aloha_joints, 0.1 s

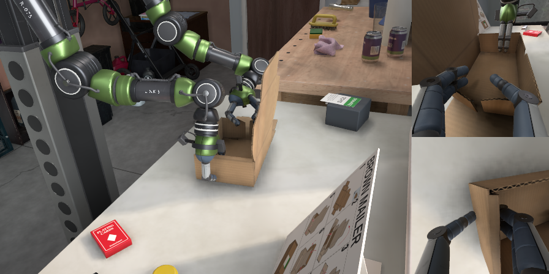R joints -13 13 75 -23 -92 -79, 530 -119 32, -1 28 -96, -3 96 28, 15, tips 0 -15 142, 12 17 145, -12 18 145. L joints 14 18 50 56 -109 -31, 543 112 82, 38 -87 -32, -92 -33 -20, 38, tips 0 26 145, 12 -29 147, -12 -30 146. Torso joints 735. Base. Camera 881 -861 607, -39 78 -49, 91 40 -8
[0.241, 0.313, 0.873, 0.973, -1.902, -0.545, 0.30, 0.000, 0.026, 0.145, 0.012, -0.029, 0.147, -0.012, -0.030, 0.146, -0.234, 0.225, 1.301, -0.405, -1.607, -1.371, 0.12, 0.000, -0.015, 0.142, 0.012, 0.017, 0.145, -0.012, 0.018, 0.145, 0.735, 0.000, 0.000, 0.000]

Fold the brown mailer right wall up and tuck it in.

[0.242, 0.310, 0.853, 0.974, -1.888, -0.568, 0.33, 0.000, 0.029, 0.145, 0.012, -0.029, 0.147, -0.012, -0.029, 0.146, -0.198, 0.217, 1.314, -0.339, -1.582, -1.412, 0.00, 0.000, -0.003, 0.138, 0.012, 0.006, 0.141, -0.012, 0.007, 0.141, 0.734, 0.000, 0.000, -0.001]
